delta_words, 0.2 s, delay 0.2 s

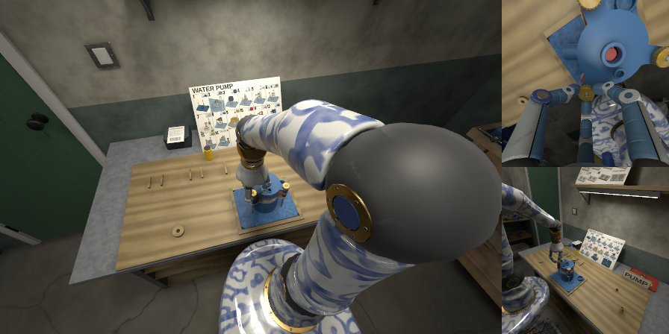R 4 537 343, 0 100 1, 71 0 -70, 21, tips 0 -18 147, 18 11 147, -14 10 146. Base. Camera 705, 0 77 64, 100 0 0

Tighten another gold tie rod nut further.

R right 1 near 2 ccw 26 open 7t500496499i502502499m496502499
